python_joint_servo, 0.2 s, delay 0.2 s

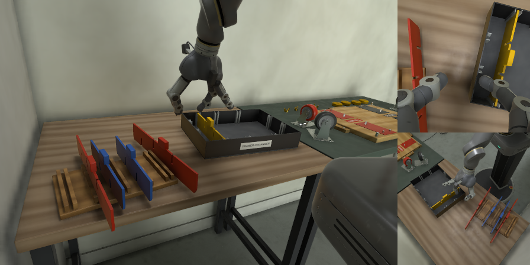R joints -56 27 -30 111 15 29 73, 582 292 150, 34 12 -93, 38 -92 2, 51, tips 0 -38 176, 30 125 157, 0 36 178, -30 123 158. Torso joints 760. Camera -103 379 367, 91 -15 -40, -14 -99 7
arm.servo_j([-0.974, 0.478, -0.520, 1.942, 0.262, 0.500, 1.266])
arm.gripper.move(0.051)
arm.move_thumb(0.000, -0.038, 0.176)
arm.move_index(0.030, 0.125, 0.157)
arm.move_middle(0.000, 0.036, 0.178)
arm.move_ring(-0.030, 0.123, 0.158)
torso.move(0.760)

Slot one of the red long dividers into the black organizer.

arm.servo_j([-1.273, 0.562, -0.762, 1.919, 0.204, 0.587, 1.698])
arm.move_ring(-0.030, 0.125, 0.157)
